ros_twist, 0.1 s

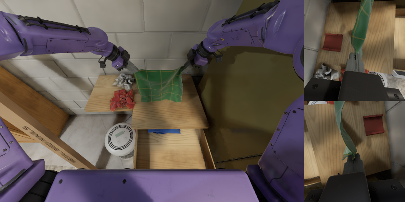R 585 -179 1181, 24 34 -91, 97 1 26, 5. L 584 94 1180, 21 -57 -79, -97 1 -26, 2. Base. Head 0 54. Camera 123 0 1529, 58 0 -81, 0 -100 0

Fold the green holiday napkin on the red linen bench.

right_twist: {linear: {x: 0.000, y: 0.000, z: 0.000}, angular: {x: 0.00, y: 0.00, z: 0.00}}
right_gripper: {position: 0.000}
left_twist: {linear: {x: 0.000, y: 0.000, z: 0.000}, angular: {x: 0.00, y: 0.00, z: 0.00}}
left_gripper: {position: 0.000}
cmd_vel: {linear: {x: 0.000, y: 0.000}, angular: {z: 0.00}}
head: {pan: 0.00, tilt: 0.00}
